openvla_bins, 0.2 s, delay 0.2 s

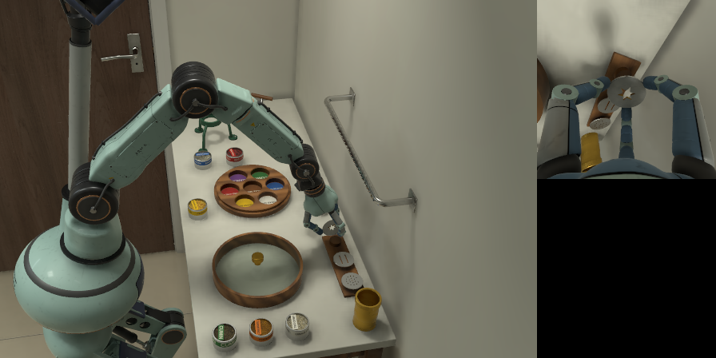R 176 133 1729, 35 70 63, 93 -34 -14, 54, tips 0 -34 147, 30 18 147, -30 18 147. Base. Camera 1247, 2 -78 -62

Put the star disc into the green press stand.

106 104 142 127 117 119 69 128 128 128 128 128 128 128 128 128 128 128 128
